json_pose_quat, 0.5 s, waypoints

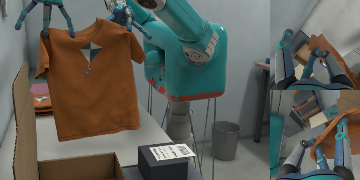R 317 312 400, -1 91 -41, 31 -39 -87, 0, tips 0 -5 125, 81 0 120, 0 3 127, -75 0 122. L 560 315 405, 16 0 -99, -7 -100 -1, 0, tips 0 6 125, 76 0 121, 0 -4 127, -75 0 122. Base. Camera 522 1218 484, -23 -93 -28, -97 24 0
{"right": {"position": [0.317, 0.312, 0.400], "rotation": [0.537, -0.828, -0.136, -0.082], "gripper": 0.000, "thumb": [0.000, -0.005, 0.125], "index": [0.081, 0.000, 0.120], "middle": [0.000, 0.003, 0.127], "ring": [-0.075, 0.000, 0.122]}, "left": {"position": [0.560, 0.315, 0.405], "rotation": [0.004, -0.996, 0.034, -0.078], "gripper": 0.000, "thumb": [0.000, 0.006, 0.125], "index": [0.076, 0.000, 0.121], "middle": [0.000, -0.004, 0.127], "ring": [-0.075, 0.000, 0.122]}, "base": [0.000, 0.000, 0.000]}

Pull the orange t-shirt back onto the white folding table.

{"right": {"rotation": [0.537, -0.828, -0.135, -0.082], "thumb": [0.000, 0.026, 0.098], "index": [0.085, 0.000, 0.117], "middle": [0.000, -0.043, 0.083]}, "left": {"thumb": [0.000, -0.028, 0.098], "index": [0.075, 0.000, 0.122], "middle": [0.000, 0.043, 0.083]}}
